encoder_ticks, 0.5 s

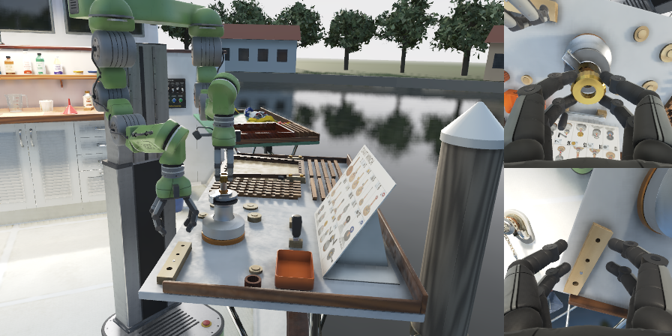R joints 11 -23 69 56 135 128 63, 462 -271 85, 0 0 -100, 49 87 0, 53, tips 18 -34 147, 18 34 147, -18 34 146, -18 -34 147. L joints -37 8 62 43 119 149 111, 475 -94 199, 0 0 -100, -72 70 0, 28, tips 19 22 146, 18 -21 146, -18 -22 146, -18 23 146. Torso joints 847. Base. Camera 1275 -889 549, -63 73 -28, 75 66 2
2173,1786,2836,2686,3581,3501,2764,53,18,-34,147,18,34,147,-18,34,146,-18,-34,147,1631,2139,2753,2543,3398,3747,3313,28,19,22,146,18,-21,146,-18,-22,146,-18,23,146,847,0,0,2048

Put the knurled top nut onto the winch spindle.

2173,1786,2836,2686,3581,3501,2764,53,18,-34,147,18,34,147,-18,34,146,-18,-35,146,1629,2144,2717,2564,3418,3722,3334,13,19,12,142,19,-6,140,-17,-5,140,-17,5,140,847,0,0,2048
